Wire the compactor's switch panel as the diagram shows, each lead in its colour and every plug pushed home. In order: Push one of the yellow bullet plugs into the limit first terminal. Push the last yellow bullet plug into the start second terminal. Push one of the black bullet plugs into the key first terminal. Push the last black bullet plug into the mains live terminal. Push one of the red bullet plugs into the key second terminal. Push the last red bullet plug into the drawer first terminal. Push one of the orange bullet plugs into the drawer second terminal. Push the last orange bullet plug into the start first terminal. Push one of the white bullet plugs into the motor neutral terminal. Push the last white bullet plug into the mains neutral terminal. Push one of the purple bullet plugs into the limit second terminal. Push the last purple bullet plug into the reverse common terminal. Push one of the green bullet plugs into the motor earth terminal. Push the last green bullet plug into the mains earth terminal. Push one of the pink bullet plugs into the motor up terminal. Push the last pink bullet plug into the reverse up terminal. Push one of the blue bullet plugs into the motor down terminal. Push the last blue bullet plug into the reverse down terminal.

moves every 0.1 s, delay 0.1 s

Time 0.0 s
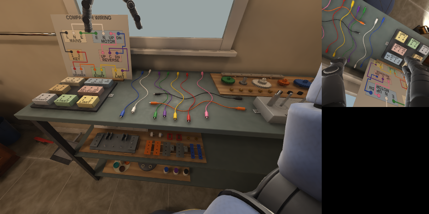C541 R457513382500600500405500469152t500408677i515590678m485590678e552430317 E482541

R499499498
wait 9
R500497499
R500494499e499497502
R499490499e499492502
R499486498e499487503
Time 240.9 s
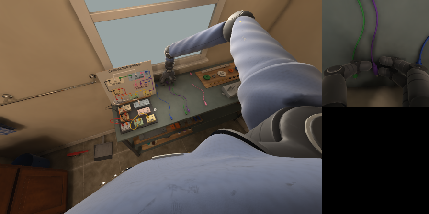C559 R516716451498600508402500478015t500480659i515518660m485518660e586563390 E481558

R500499498501494500500t500504500i500495500m500495500
Rt500504500i500496501m500495500
Rt500499500i500496501m500501500
R499499500500500500500i500496501
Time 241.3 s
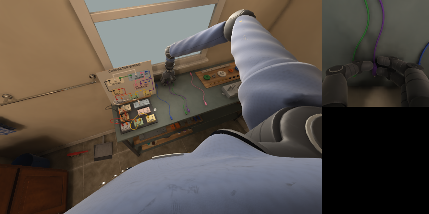C559 R516716451498600509404500471007t500483659i515512660m485513661e586562390 E481558

R499499500i500495500
Rt500505498i500498499m500496498
Rt500513493i500494496m500489495
Rt500519488i500488492m500483491
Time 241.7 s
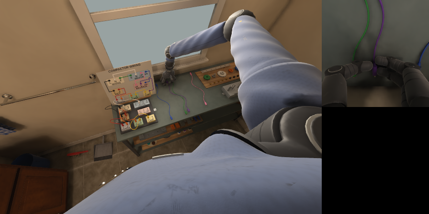C559 R516716451498600508404500471004t500484658i515508659m485513660e586562390 E481558

Rt500516490m500485492
Rt500513492i500492495m500487494
Rt500510495i500495498m500490497
R499498498t500509496i500497499m500491497
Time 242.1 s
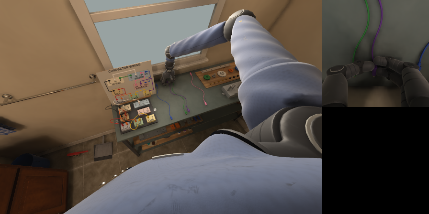C559 R516716451497600508404500471000t500486657i515505657m485512659e586562390 E481558

R499494498i500496498
R500489499t500510495i500495497m500490496
R501481498500501500500
R502474496499502500500
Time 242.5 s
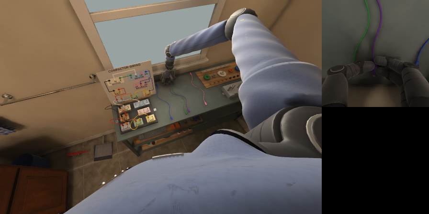C559 R516714451497600509404500472000t500486659i515506659m485512660e587561390 E481558

R505466490498505501500
R509459485497509502500t500511493i500493496m500489494
R513453479496512503500t500513492i500492496m500487494e532479491
R517451474495515504500t500515490i500490494m500485492
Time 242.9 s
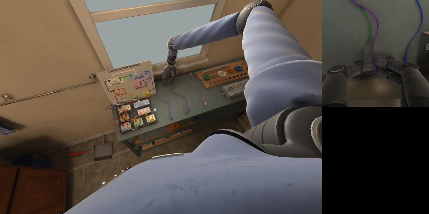C559 R519699447496600506402497481000t500486659i515505659m485512660e596554388 E481558

R518450472494517504500t500517489i500489493m500484491
R518450471493517503500t500519487i500488492m500482490e537480484
R517449472492517503500t500521485i500486491m500480489e532478484
R517449471492517502500
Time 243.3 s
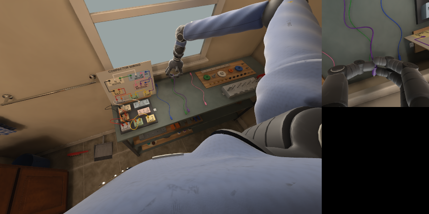C559 R526678436491600500401491506000t500487659i515504659m485512661e613544381 E481558

R518448471492517502500
R518450471492517502500t500521485
R519448471491517502500m500479488
R519449471491517501500e529485478
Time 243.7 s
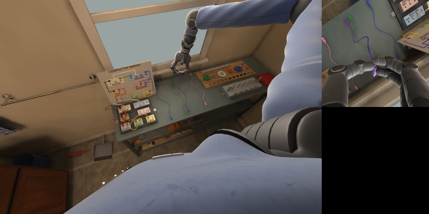C559 R535657424486599493406489532000t500487659i515504659m485512661e630537372 E481558

R518449471491517501500e527487478
R517449471491517501500e525490478
R517449471491517501500e525490477
R516452470491516501500e524494477
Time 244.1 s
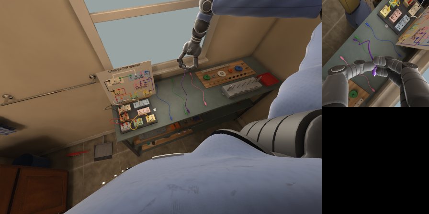C559 R542635412481597486417492555000t500487659i515504659m485512661e643531361 E481558

R511459468492516502500e524498476
R504471465493517504500e526501473
R492493464496517507500e528511471
R482513465498517509500e529521471
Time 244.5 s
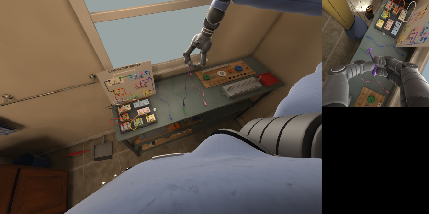C559 R546620399473595483434495575000t500487659i515504659m485512661e655529350 E481558

R474530468499517512500e525527472
R469539473499516514500e524528474
R468544474499517515500e520528475
R468545475499517515500
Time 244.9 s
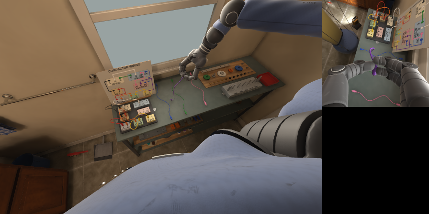C559 R534634387454588490455486588000t500487659i515504659m485512661e664538340 E481558

R468544474499516516500
R468546473498516517500
R470543476497515516500
R471543476496514516500
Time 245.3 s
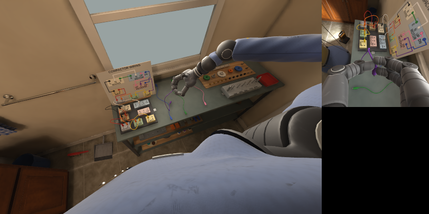C559 R520654377436577501480483597000t500487659i515503659m485512661e669550334 E481558

R471540477496513516500
R472537478496512515500e494523507
R470533477496511515500e489525513
R467528476496511516500e485530516
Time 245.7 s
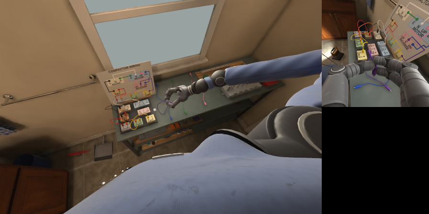C559 R508669368422562508501488599000t500487659i515503659m485512661e667559336 E481558

R463525473495510516500
R460521473495509514500
R459518475496507512500
R464518481498504508500
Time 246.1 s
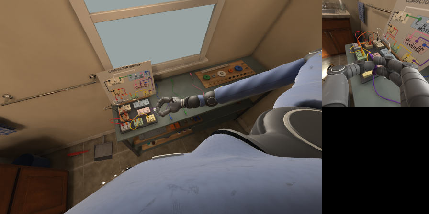C559 R494678359413548515514496599000t500487659i515503659m485512661e658573345 E481558

R474519491499502504500e476526516
R483520500
R488519506t500520486i500488492m500481489
R492519508t500517489i500491494m500483491
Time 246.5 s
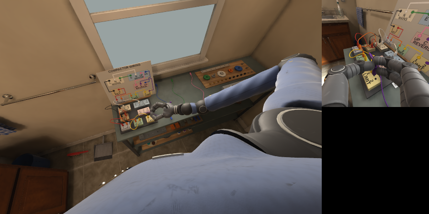C559 R482687356410541517518500598000t500487659i515503659m485512661e647586352 E481558

R494516507t500513491i500493496m500486493
R495511505t500511493i500495497m500488494
R497506503
R499502500
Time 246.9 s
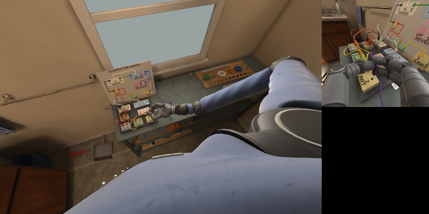C559 R479694359410541517518500598000t500487660i515504659m485512661e643591354 E481558

hold
hold
hold
hold
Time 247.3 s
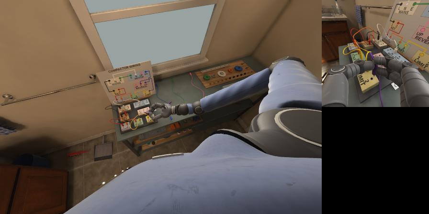C559 R479694359410541517518500598000t500487660i515504659m485512661e642591354 E481558

hold
R499505496
R499510493e496506501
R499509494e495506501
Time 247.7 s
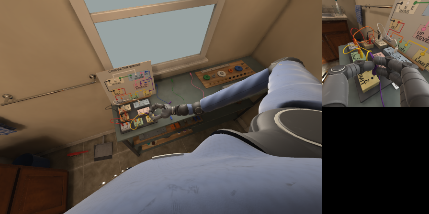C559 R479695359410541517518500598000t500487660i515504659m485512661e642592354 E481558

R498505498e497503501
R497504499e497503501
R497505499
R499505499
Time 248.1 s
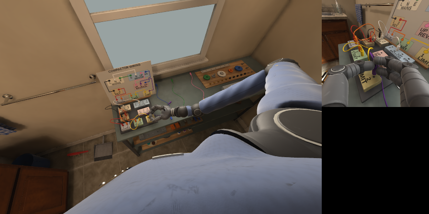C559 R479699357410541517518500598000t500487660i515504659m485512661e640594355 E481558

R502505498
R506506497t500513491i500492495m500486493
R510507495t500515490i500491494m500485492
R513510495t500517488i500489493m500483491
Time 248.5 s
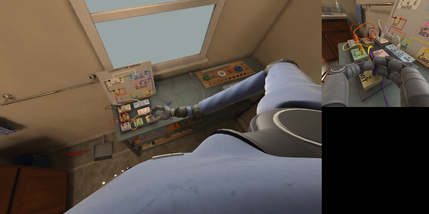C559 R480700357410541517518500598000t500487660i515504659m485512662e640595355 E481558

R512511495t500519487i500488493m500481489
R509509496t500521485i500488493m500479487
Rt500523483i500487492m500477485
hold
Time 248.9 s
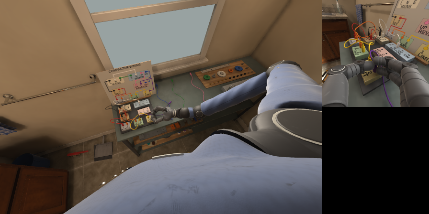C559 R482701357410540517518500598000t500487660i515503657m485513663e642595354 E481558

R505508497
R505507497i500487493m500478486
R503504498t500515488i500495496m500485489
R500501498t500500496i500510501m500500495
R500500498t500489498i500520503m500510497
Rt500487499i500521504m500512498
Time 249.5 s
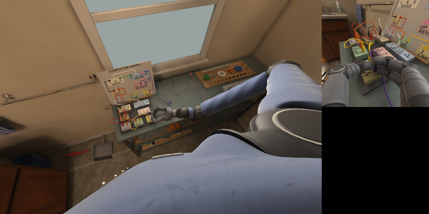C559 R482701357410541517518500598000t500486660i515505656m485513662e642595354 E481558

Rt500488501i500516503
Rt500495500i500506501m500505500
Rt500499500i500501500m500501500
Rt500501500
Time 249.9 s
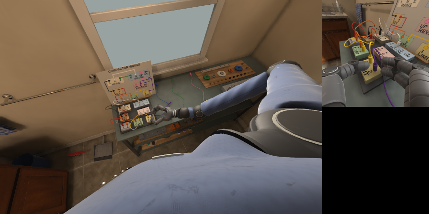C559 R482701356410541517518500598029t500473659i515525660m485524660e642595353 E481558

hold
R502496499
R504492499e506492498
R508483498e511486496
